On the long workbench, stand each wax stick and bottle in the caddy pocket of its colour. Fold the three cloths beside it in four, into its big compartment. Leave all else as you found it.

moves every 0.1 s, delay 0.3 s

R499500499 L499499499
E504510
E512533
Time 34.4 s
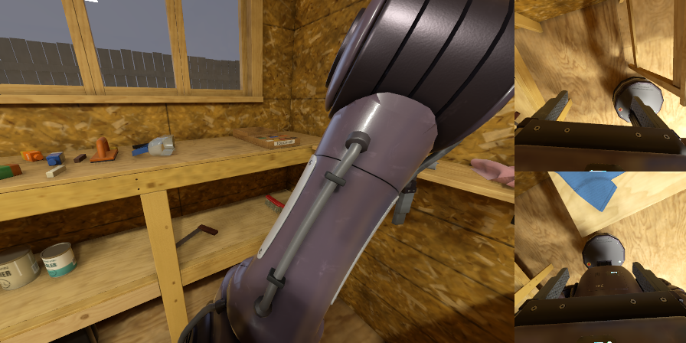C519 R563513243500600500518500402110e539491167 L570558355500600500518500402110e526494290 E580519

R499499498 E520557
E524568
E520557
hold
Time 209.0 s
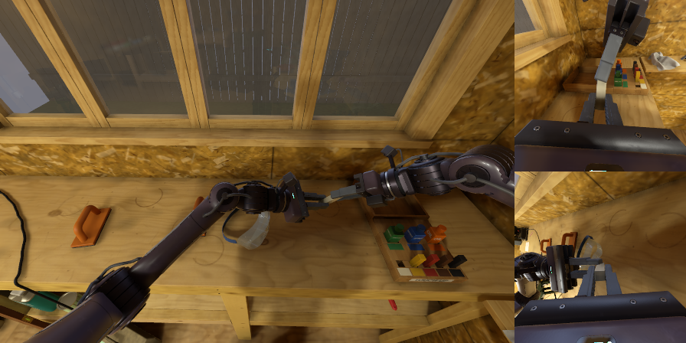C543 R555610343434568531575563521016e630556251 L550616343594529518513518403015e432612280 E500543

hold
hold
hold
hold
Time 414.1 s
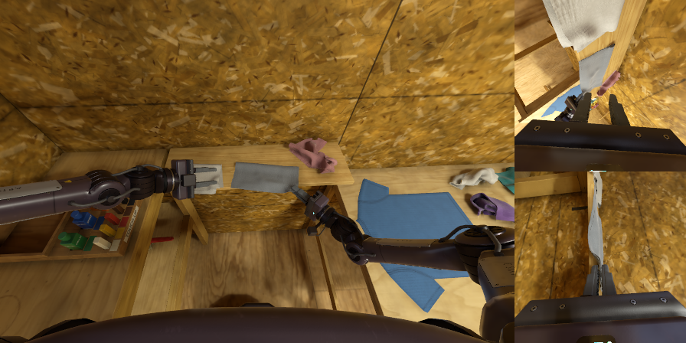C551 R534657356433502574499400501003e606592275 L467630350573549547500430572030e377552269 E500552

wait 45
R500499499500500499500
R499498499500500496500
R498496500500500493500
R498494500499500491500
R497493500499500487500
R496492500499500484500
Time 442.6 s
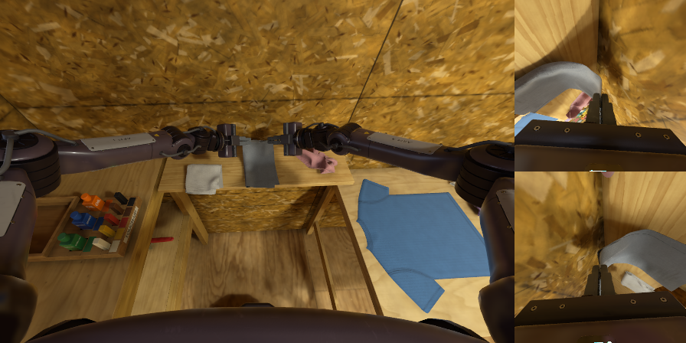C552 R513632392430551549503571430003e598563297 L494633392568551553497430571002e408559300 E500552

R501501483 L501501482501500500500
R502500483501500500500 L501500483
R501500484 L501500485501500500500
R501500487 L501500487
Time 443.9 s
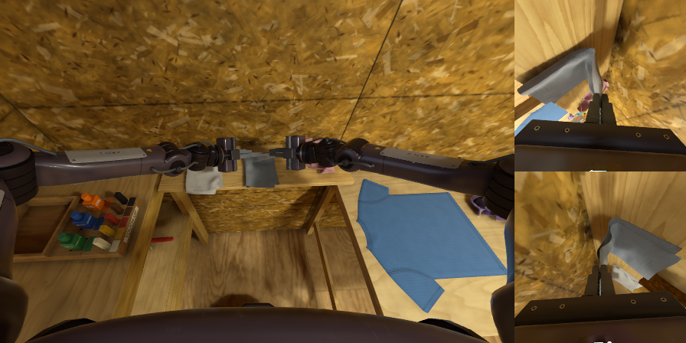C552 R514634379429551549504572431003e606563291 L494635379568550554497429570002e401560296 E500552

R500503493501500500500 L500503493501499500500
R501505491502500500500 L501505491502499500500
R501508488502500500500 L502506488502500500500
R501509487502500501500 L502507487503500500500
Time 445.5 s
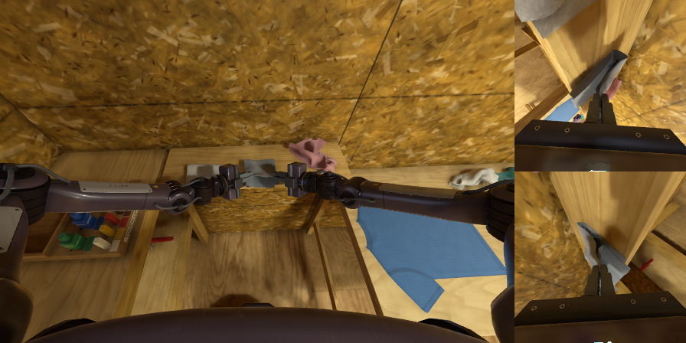C552 R515650365428544553505580440003e609572286 L496649365566543562496420560002e399570293 E500552

L501501498e504501503
Le504498504
R500500499
hold
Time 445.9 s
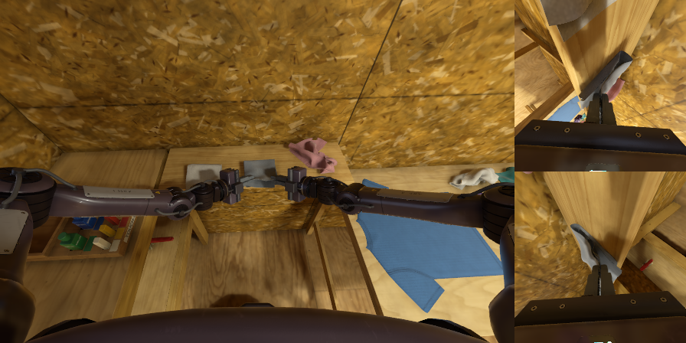C552 R515652364427542554504581442003e608574286 L496652363566542562496419559002e400572293 E500552

hold
R499498499500500499511 L499495499501500500518
R500498499 L499493498
R501498498 L498494497
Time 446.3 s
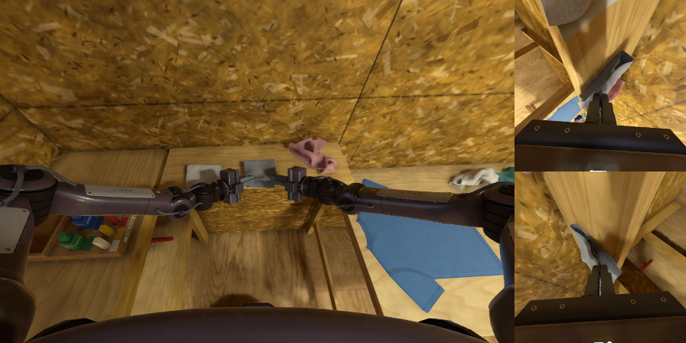C552 R515652364427542554504581441003e608574286 L496652364566542562496419559002e401571294 E500552

R503497496 L497495496
R505495495 L495495494
R508494493 L491493491
R511493491e507492496 L488491488
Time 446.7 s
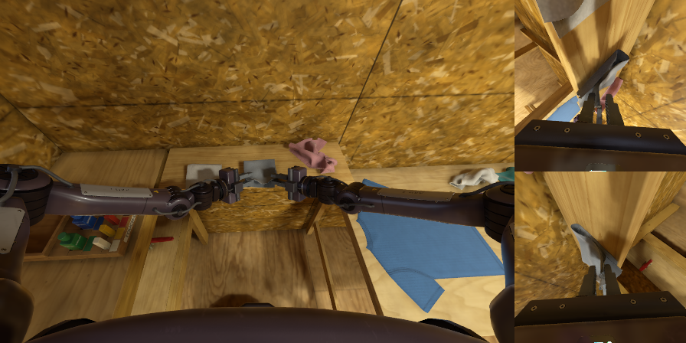C552 R516652363428543554505581441014e609573286 L496650363566542562496419559020e400570293 E500552

R511492489e507490496 L487490486
R511493491e506492496 L488491488
R509494492e504495497 L491492490
R506496494e503496498 L494495493
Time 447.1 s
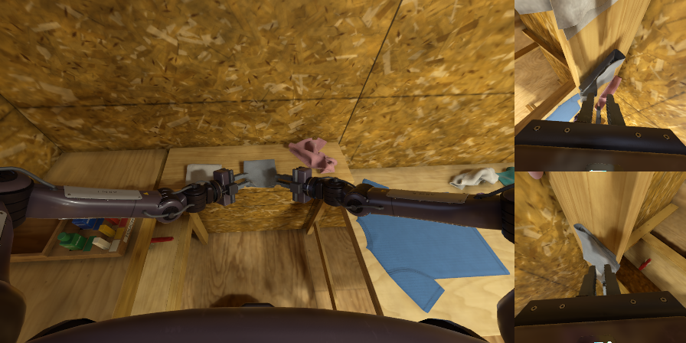C552 R520649360428543554505581441014e612570283 L491646359566542562496419559020e395568290 E500552

R504497497e501497500 L496497496
hold
L499499499
R499500498
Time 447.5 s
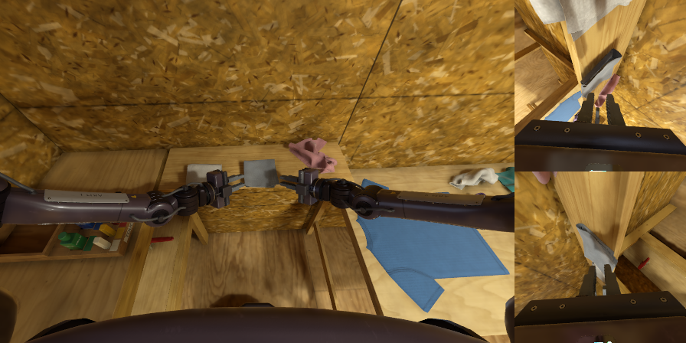C551 R523648358428543554505581441014e615567281 L488644356566542562496419559020e391565287 E500552

hold
hold
hold
R501498499500500500516 L501498497498497497500
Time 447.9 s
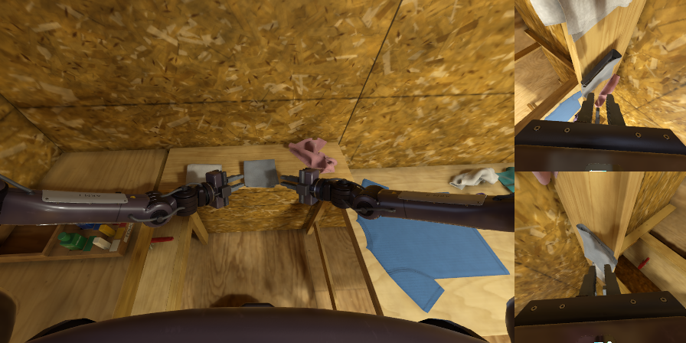C552 R523647358428543554505581441014e615567281 L487644356566542562496419559020e390565286 E500552

R503497499 L502498495496494494500
R505496498 L503496492492490489500
R507496497499501499500 L505495489489486485500
R511494498498501499500 L506495488487482480500
R513493498497501498500 L507495487486480477500
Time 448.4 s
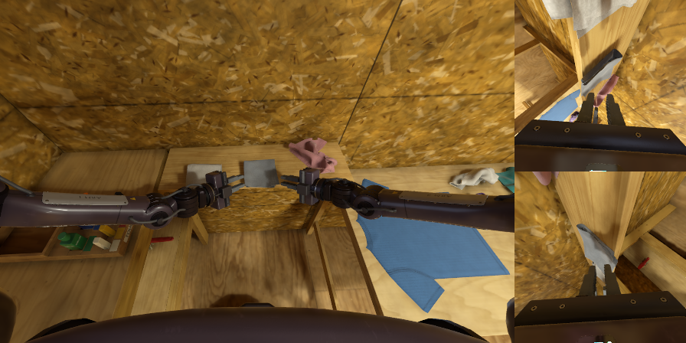C552 R524647358428543554505581441014e616566280 L488643355565541564490421561020e390566286 E500552

R516491497497501498500 L508496488486480475500
R518491497497502498500 L508497490487480474540
R521490498496502497500 L507499491488480474500
R524489498496502497500 L507500492489480474500e515526500
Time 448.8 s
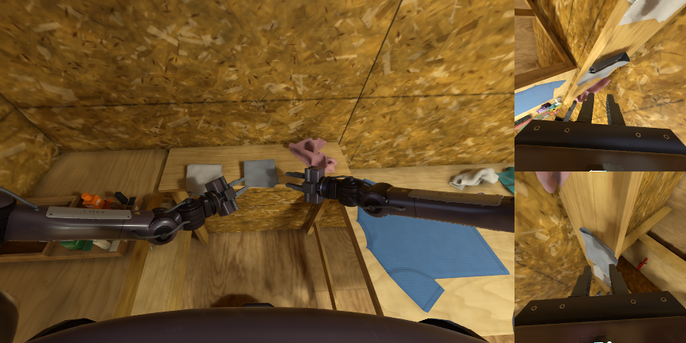C551 R528645357429546554505579439030e618563278 L490641350558537573453443567020e390573283 E500552

R527489499495502497500 L506501493490481473500e518527499
R530489500494502496500 L507502494491482472500e520530496
R533490502494503496500 L506504495492482471500e522531495
R535491503494503496500 L506505497493482471500
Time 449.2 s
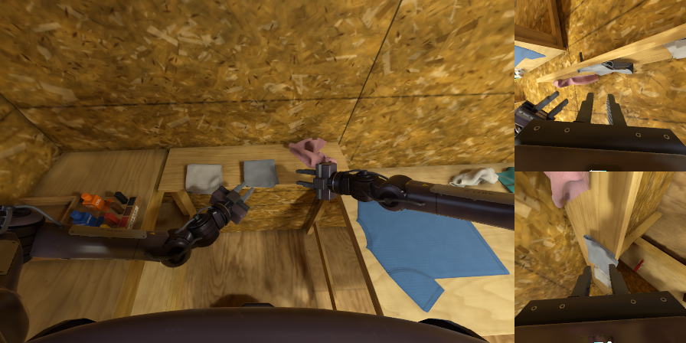C551 R538640357433552553506575435030e623559272 L494641347548530583418482554030e394584281 E500552

R534492504494503496500 L506506498494483470500
R532494504494503496500 L506507499495483469500
R529495504495502496500 L505509501496484470500
R526495504495502496500 L506510502497485469500
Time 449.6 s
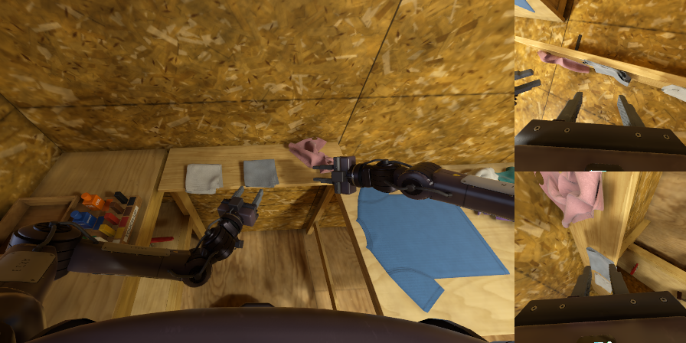C551 R552636358438560550508568427030e626554265 L497643345535523591408528528060e404597279 E500552

R523496504495502496500 L506511503498485468500e533530473
R520496503496502497500 L505513504499485468500e536530466
R517497502497501497500 L504515505501486469500e540525468
R515497501498501498500 L505515506502486469500e544520472
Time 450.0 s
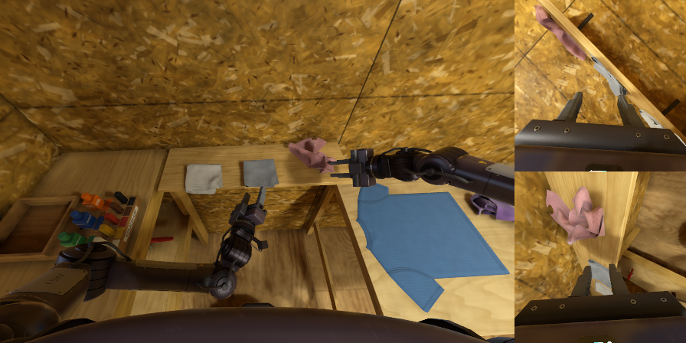C551 R566634360444568547508561422030e627552262 L500647346521516596428569504060e416610273 E500552

R511497501498501498500 L504516507502488471500e544514477
R508498501498501498500 L503514507503490475500
R505498501 L502510505502493483500
R502499500 L500505503501496490500
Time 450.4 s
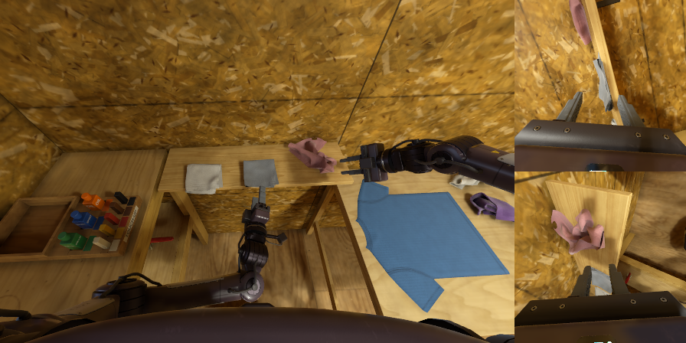C551 R575633362447572545509557418030e627550262 L502654349505509599470595493060e434622259 E500552

L499502500501499495500
hold
R499498498 L499499499500500500500
hold
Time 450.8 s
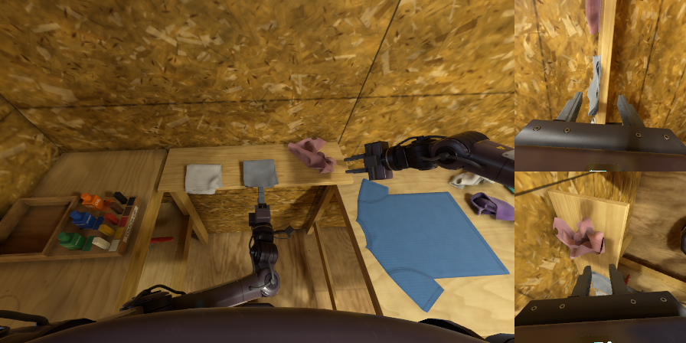C551 R577633362449574544509555417030e627550262 L503659351496506600498600494060e446624254 E500552

hold
hold
R498499499
hold
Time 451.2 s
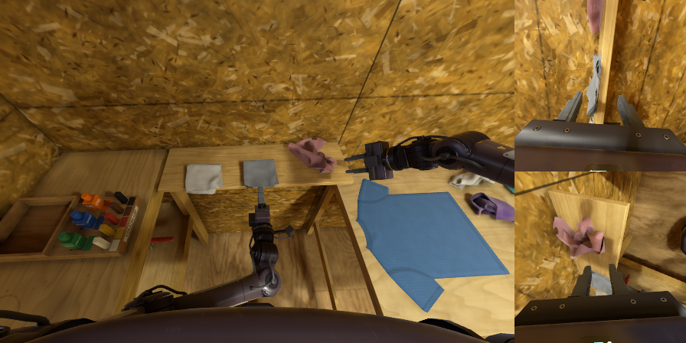C551 R578633362449574544509556417030e627550262 L504659352496505600500600495060e447624254 E500552

L498499499
hold
hold
hold
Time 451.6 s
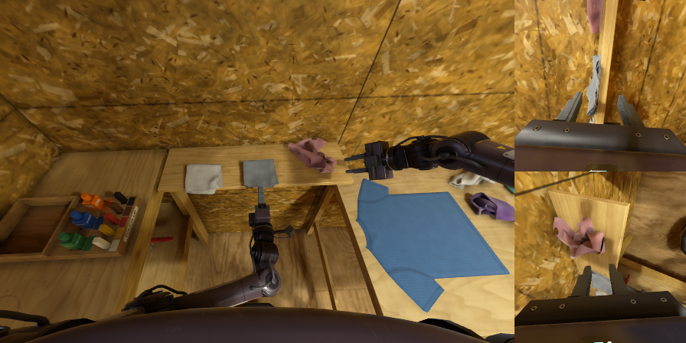C551 R577633362449574544509555417030e627550262 L504659352496505600500600495060e446624254 E500552

L499499501
L499500503
L499501506
L499501509
L499502512
